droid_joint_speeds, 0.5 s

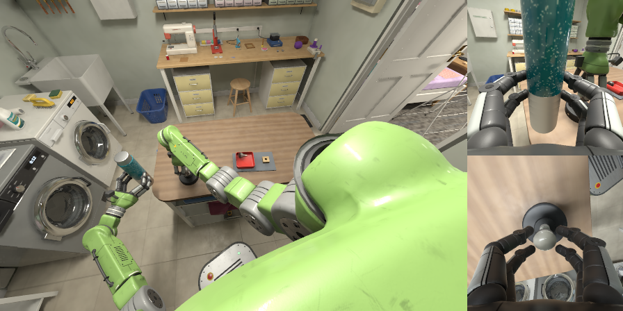R joints -14 25 24 49 138 123 12, 598 -70 97, 0 0 -100, -76 65 0, 35, tips 19 -25 146, 18 26 146, -18 26 147, -18 -25 147. L joints 16 -8 26 68 112 -72 17, 612 121 201, 70 -71 0, -71 -70 0, 50, tips 18 33 146, 18 -34 146, -18 -34 146, -18 33 146. Torso joints 835. Base. Head -34 54. Camera 95 -40 822, 48 -33 -81, -56 -83 0

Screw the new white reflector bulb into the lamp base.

[0.00, -0.09, 0.28, -0.26, 0.07, -0.13, -2.01, 0.72, 0.000, 0.000, 0.000, 0.000, 0.000, 0.000, 0.000, 0.000, 0.000, 0.000, 0.000, 0.000, 0.00, 0.04, -0.08, 0.06, 0.00, 0.00, 0.01, 0.72, 0.000, 0.000, 0.000, 0.000, 0.000, 0.000, 0.000, 0.000, 0.000, 0.000, 0.000, 0.000, 0.002, 0.000, 0.000, 0.000, 0.00, 0.00]
